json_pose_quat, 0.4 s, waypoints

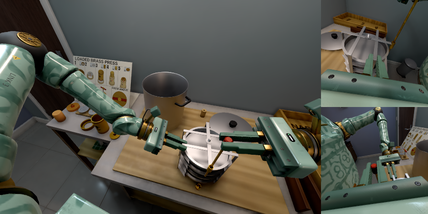R 330 -46 1163, -21 97 -15, 98 22 0, 14. L 375 46 1020, 15 -93 -34, -99 -17 0, 9. Base. Camera 133 31 1409, 68 27 -68, 37 -93 0
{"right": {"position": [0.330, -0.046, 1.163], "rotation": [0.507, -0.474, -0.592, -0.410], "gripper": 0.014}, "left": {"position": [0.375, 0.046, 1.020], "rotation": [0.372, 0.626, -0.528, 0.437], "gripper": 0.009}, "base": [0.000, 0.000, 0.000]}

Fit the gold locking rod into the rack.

{"right": {"position": [0.329, -0.047, 1.109], "rotation": [0.506, -0.475, -0.593, -0.408], "gripper": 0.000}, "left": {"rotation": [0.373, 0.627, -0.526, 0.437], "gripper": 0.000}}
